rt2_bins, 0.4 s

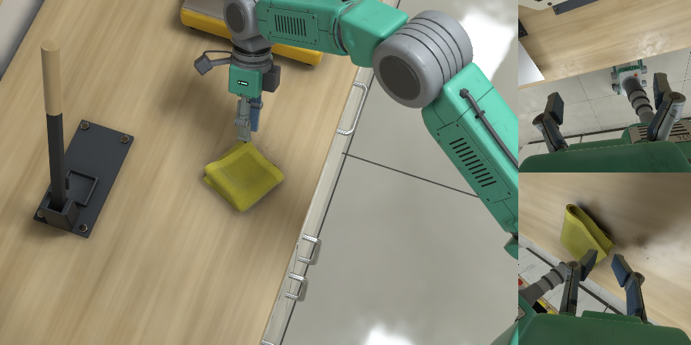R 562 -429 49, -17 50 -85, -3 -86 -50, 25. L 496 188 349, 0 0 -100, 0 -100 0, 116. Base. Camera 321 190 1377, 13 -38 -92, -93 -37 2

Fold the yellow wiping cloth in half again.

0 126 122 124 151 161 61 207 128 128 128 128 128 128 0 128 128 128
